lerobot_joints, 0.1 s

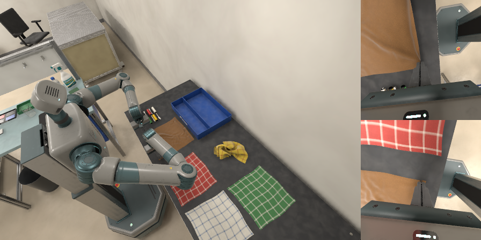R joints 68 33 -98 133 63 -89 12, 380 -108 18, 0 0 -100, -100 0 0, 2. L joints 69 36 -99 135 63 -87 11, 378 129 20, 0 0 -100, -100 0 0, 2. Torso joints 751. Base. Camera 322 -797 1150, 23 60 -77, 85 -50 -13
{"right_j1.pos": 68.0, "right_j2.pos": 32.7, "right_j3.pos": -97.8, "right_j4.pos": 133.2, "right_j5.pos": 62.7, "right_j6.pos": -88.6, "right_j7.pos": 11.9, "right_grip.pos": 1, "left_j1.pos": 69.4, "left_j2.pos": 36.0, "left_j3.pos": -99.4, "left_j4.pos": 134.8, "left_j5.pos": 62.7, "left_j6.pos": -86.8, "left_j7.pos": 11.0, "left_grip.pos": 1, "t1.pos": 750.6, "forward.pos": 0.0, "left.pos": 0.0, "turn_left.pos": 0.0}

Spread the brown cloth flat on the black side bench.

{"right_j1.pos": 68.3, "right_j2.pos": 32.6, "right_j3.pos": -97.5, "right_j4.pos": 132.6, "right_j5.pos": 64.3, "right_j6.pos": -88.5, "right_j7.pos": 11.3, "right_grip.pos": 0, "left_j1.pos": 69.6, "left_j2.pos": 35.8, "left_j3.pos": -99.3, "left_j4.pos": 134.2, "left_j5.pos": 63.8, "left_j6.pos": -86.8, "left_j7.pos": 10.5, "left_grip.pos": 0, "t1.pos": 750.4, "forward.pos": 0.0, "left.pos": 0.0, "turn_left.pos": 0.0}
